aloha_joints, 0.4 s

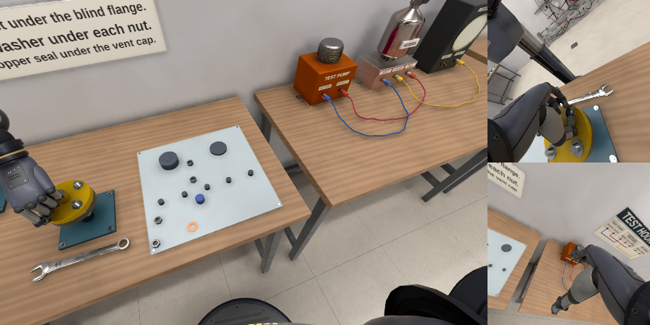R joints 132 59 -86 101 -86 98 -138, 479 -292 509, 0 0 -100, 100 0 0, 96, tips 15 -12 123, 21 106 124, 4 106 125, -13 107 122, -28 104 102. L joints 77 63 -88 82 111 -107 -134, 428 395 114, 0 0 -100, 91 42 0, 9, tips 18 -30 107, 18 -63 108, 6 -45 64, -10 -41 57, -22 -41 52. Torso joints 745. Camera 124 -13 603, 60 -10 -79, -17 -99 0
[1.348, 1.095, -1.530, 1.436, 1.944, -1.865, -2.337, 0.09, 0.018, -0.030, 0.107, 0.018, -0.063, 0.108, 0.006, -0.045, 0.064, -0.010, -0.041, 0.057, -0.022, -0.041, 0.052, 2.301, 1.033, -1.496, 1.762, -1.500, 1.707, -2.406, 1.00, 0.015, -0.012, 0.123, 0.021, 0.106, 0.124, 0.004, 0.106, 0.125, -0.013, 0.107, 0.122, -0.028, 0.104, 0.102, 0.745]

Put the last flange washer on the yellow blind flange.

[1.334, 1.089, -1.532, 1.428, 1.936, -1.850, -2.346, 0.00, 0.018, -0.032, 0.105, 0.019, -0.057, 0.106, 0.006, -0.045, 0.064, -0.010, -0.041, 0.057, -0.021, -0.041, 0.053, 2.301, 1.033, -1.496, 1.762, -1.500, 1.707, -2.406, 1.00, 0.015, -0.012, 0.123, 0.021, 0.106, 0.124, 0.004, 0.106, 0.125, -0.013, 0.107, 0.122, -0.028, 0.104, 0.102, 0.745]
